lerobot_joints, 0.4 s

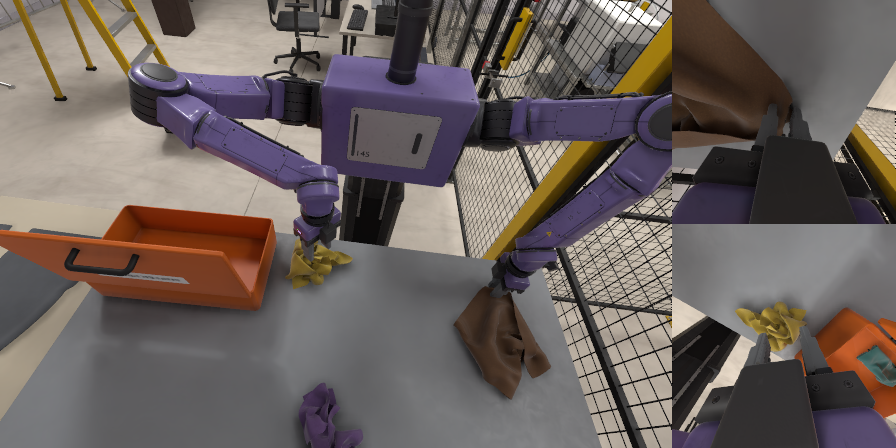R joints 120 49 61 136 -55 -86 56, 341 -137 1041, 0 0 -100, 76 -65 0, 44. L joints 139 39 -20 134 -112 -16 -11, 276 375 863, 0 0 -100, -100 1 0, 21. Torso joints 837. Base. Camera 748 -62 1657, -62 -5 -78, -14 99 4
{"right_j1.pos": 120.1, "right_j2.pos": 48.8, "right_j3.pos": 60.8, "right_j4.pos": 135.7, "right_j5.pos": -54.9, "right_j6.pos": -86.3, "right_j7.pos": 55.7, "right_grip.pos": 47, "left_j1.pos": 139.1, "left_j2.pos": 39.0, "left_j3.pos": -20.2, "left_j4.pos": 133.6, "left_j5.pos": -111.9, "left_j6.pos": -16.3, "left_j7.pos": -11.4, "left_grip.pos": 22, "t1.pos": 836.7, "forward.pos": 0.0, "left.pos": 0.0, "turn_left.pos": 0.0}

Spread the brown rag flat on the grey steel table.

{"right_j1.pos": 120.1, "right_j2.pos": 48.7, "right_j3.pos": 60.8, "right_j4.pos": 135.5, "right_j5.pos": -54.7, "right_j6.pos": -86.4, "right_j7.pos": 55.7, "right_grip.pos": 47, "left_j1.pos": 138.4, "left_j2.pos": 38.9, "left_j3.pos": -19.8, "left_j4.pos": 133.0, "left_j5.pos": -111.6, "left_j6.pos": -16.1, "left_j7.pos": -11.6, "left_grip.pos": 6, "t1.pos": 836.4, "forward.pos": 0.0, "left.pos": 0.0, "turn_left.pos": 0.0}
